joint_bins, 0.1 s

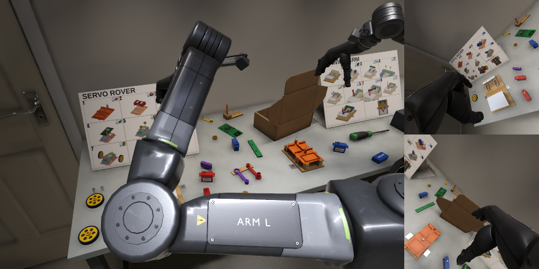R joints 87 63 -61 120 -111 92 -126, 447 -271 307, 1 0 -100, 100 -5 1, 96, tips 15 -12 123, 21 106 124, 4 106 125, -13 107 122, -28 104 102. L joints 87 58 -56 111 64 -99 33, 478 305 341, 3 23 -97, -99 10 0, 45, tips 15 -5 124, 15 -85 126, 6 -44 75, -10 -40 66, -21 -39 60. Torso joints 325. Base. Camera -17 535 667, 70 -42 -57, -54 -84 -4

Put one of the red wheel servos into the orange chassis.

128 128 128 128 128 128 128 255 128 128 128 128 128 128 128 128 128 128 128 128 128 128 128 124 127 114 139 114 132 134 94 128 134 128 127 117 129 128 128 129 127 128 130 129 128 130 128 128 128 128
